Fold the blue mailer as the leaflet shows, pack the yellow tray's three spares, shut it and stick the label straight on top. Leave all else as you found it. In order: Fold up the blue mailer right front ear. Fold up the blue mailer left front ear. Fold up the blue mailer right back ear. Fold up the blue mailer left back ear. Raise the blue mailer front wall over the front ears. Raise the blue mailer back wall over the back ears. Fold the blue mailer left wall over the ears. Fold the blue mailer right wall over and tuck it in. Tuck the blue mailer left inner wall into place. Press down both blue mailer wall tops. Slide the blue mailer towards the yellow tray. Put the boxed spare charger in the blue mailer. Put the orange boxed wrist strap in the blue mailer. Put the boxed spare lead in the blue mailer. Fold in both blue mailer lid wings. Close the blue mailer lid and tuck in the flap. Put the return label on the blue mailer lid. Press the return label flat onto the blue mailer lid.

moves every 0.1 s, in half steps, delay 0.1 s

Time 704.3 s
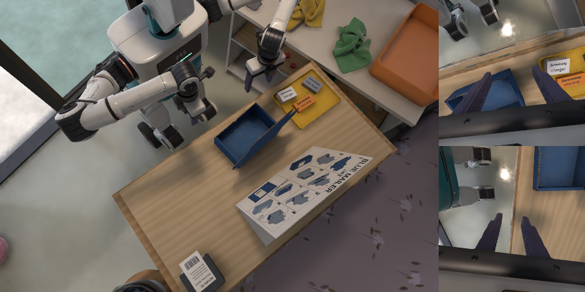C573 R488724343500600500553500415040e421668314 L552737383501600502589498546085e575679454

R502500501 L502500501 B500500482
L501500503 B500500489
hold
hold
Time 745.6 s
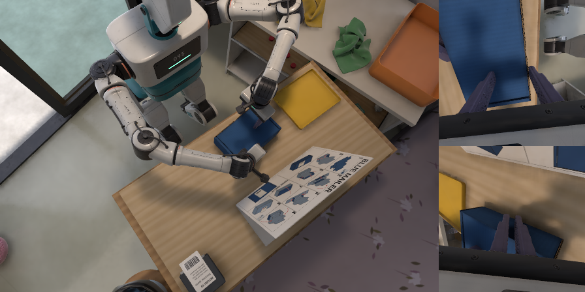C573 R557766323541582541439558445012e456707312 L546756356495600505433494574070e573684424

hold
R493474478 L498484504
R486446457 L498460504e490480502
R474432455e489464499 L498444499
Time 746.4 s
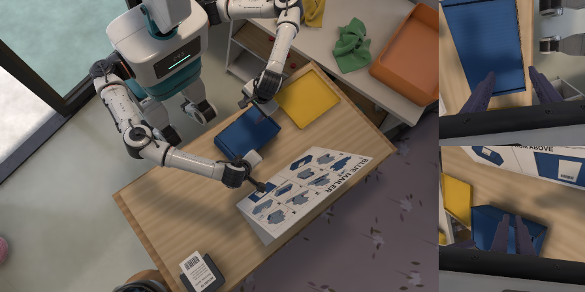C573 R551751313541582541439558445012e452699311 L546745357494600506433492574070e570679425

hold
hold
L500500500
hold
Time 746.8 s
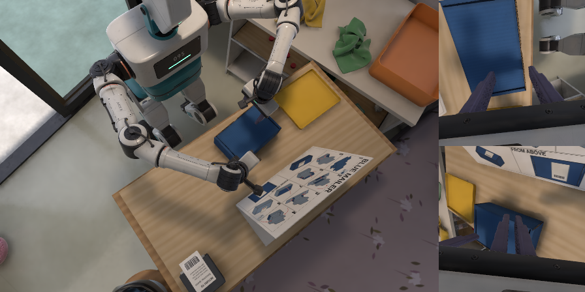C573 R547744310541582541440558445012e450697311 L546745357494600507433491574070e570679424

R500500500
B496500496
R502500501 B484500487
B467501476
R496496503 B455501468
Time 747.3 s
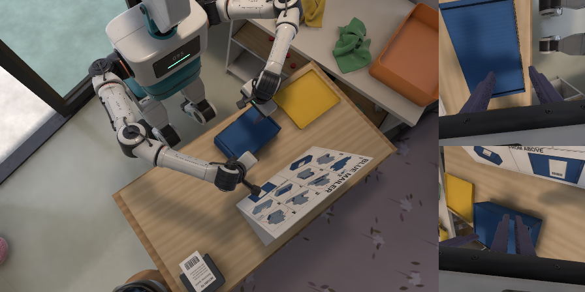C573 R544745310541582540438557446012e447697313 L543745357494600507435491575070e568679425

B450501464
R498500499 B454501467
B465501475
R503502499 B482501486
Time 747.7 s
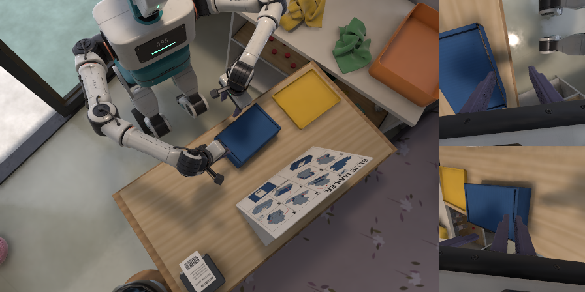C573 R519744318545582536434558453012e423697331 L523745365495600507443491581070e555679429

hold
L504504497
hold
hold
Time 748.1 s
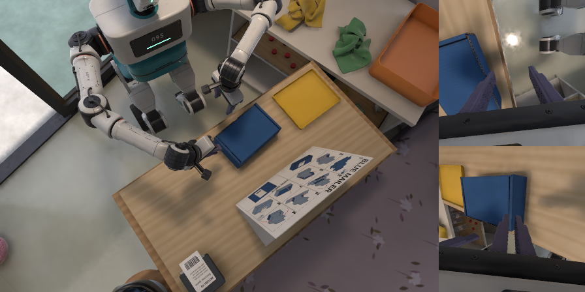C573 R514745320546582535432558454012e418697335 L519745367496600507445491583070e553679430

hold
hold
R486500459473486504516 L545500483496534500465
R472500415445472510500 L589498463490568502500
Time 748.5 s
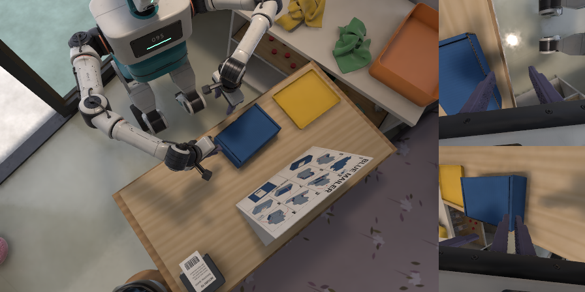C573 R513745319545583533433556452012e419697335 L520745366496600507448492585070e553679430

R469500400435466511500 L606500456489578503500
R468500402435466511500 L606500456490580502500
R466498401434466510500 L606500456489580499500
R466500401434468510500 L606500456488580498500e501518489
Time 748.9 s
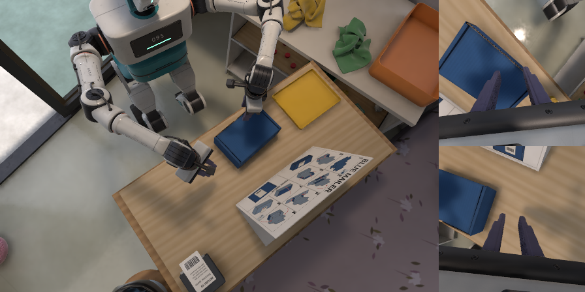C573 R507745298534594500447519417028e421691338 L543745357496600502504499600037e557686430

R466500401435468511500 L606500456487580500500
R467500399435466511500 L598498459489574499500
R467500399436466510500 L560500475494546499500
R466498401436468510500 L521500491496516498500
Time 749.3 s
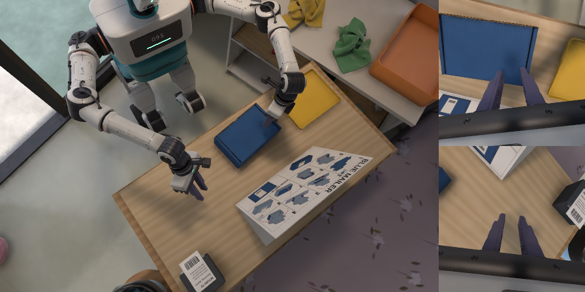C573 R500745276532587463471472409028e413687336 L565745349494600496556506583035e555691425

R465498403436468510500
R469500405436466510500
R468502402436466510500e451526486
R468500402436466510500e449552480
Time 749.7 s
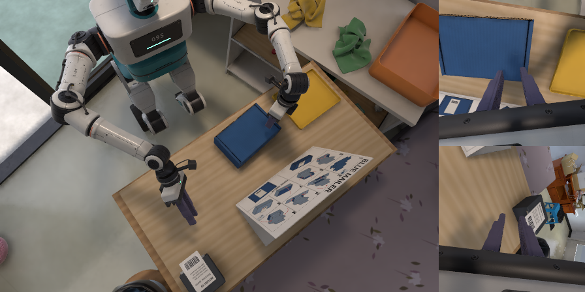C573 R493744257538567437493434425028e401688334 L566745349494600495559507581035e555692424

R468500402435468509500e450574479
R471504408437470508500e457596480
R480532435456478506500e472604485
R485560460476488503500e484602492
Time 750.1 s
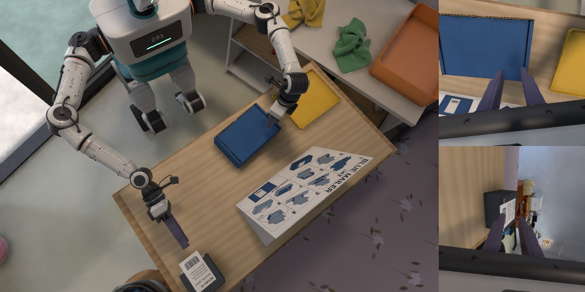C573 R486746234554534423514406469028e392703329 L566745349495600495558507581035e555692424

R491558477486494502500e491596500
R491532486
hold
hold
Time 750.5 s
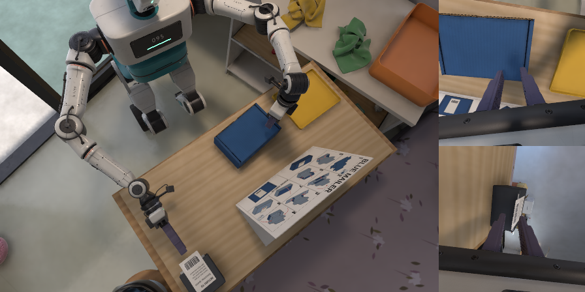C573 R485756230557528423517404478028e389720329 L566745349495600495558507581035e555692424

hold
hold
R511502488
R521504473e542510502
R524508467e553516503
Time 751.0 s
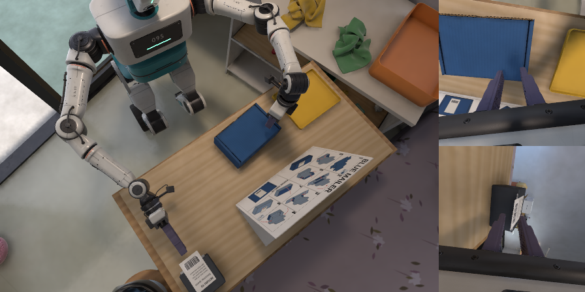C573 R486756229557528423517404478028e391721329 L566745349495600495558507581035e555692424

R520508470e555512502
R514502482
hold
hold
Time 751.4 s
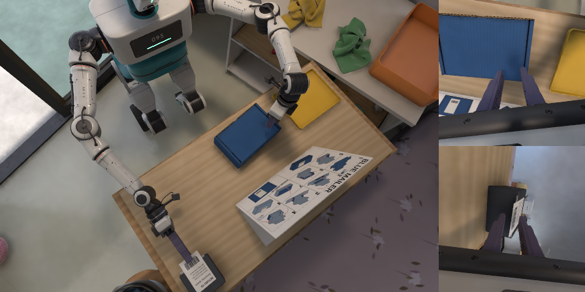C573 R490757223557528423517404477028e402723329 L566745349495600495558507581035e555692424

hold
R500502500500500500472
hold
hold
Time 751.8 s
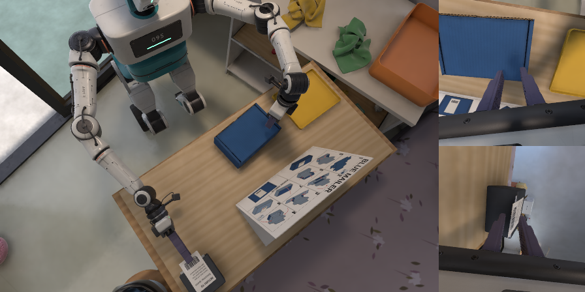C573 R490757223557528423517404478027e402723329 L566745349495600495558507581035e555692424

hold
R500502500500500500500
hold
R499512502
